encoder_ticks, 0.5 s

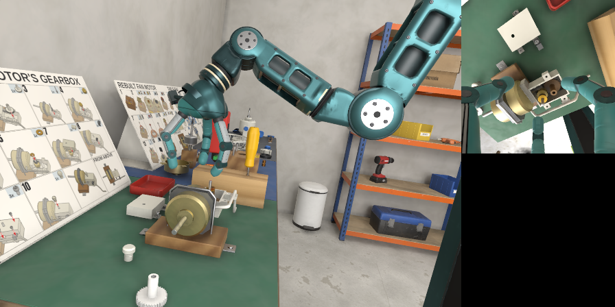R joints 8 13 105 22 -83 150, 500 -18 931, 1 1 -100, -90 -43 -1, 78, tips 0 -47 152, 40 23 152, -41 24 152. Torso joints 762. Camera 408 562 1077, 5 -98 -20, -99 -7 13
2140,2194,3240,2293,1107,3758,78,0,-47,152,40,23,152,-41,24,152,762

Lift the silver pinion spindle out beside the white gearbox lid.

2124,2133,3302,2280,1106,3771,78,0,-47,152,41,23,152,-41,23,152,762
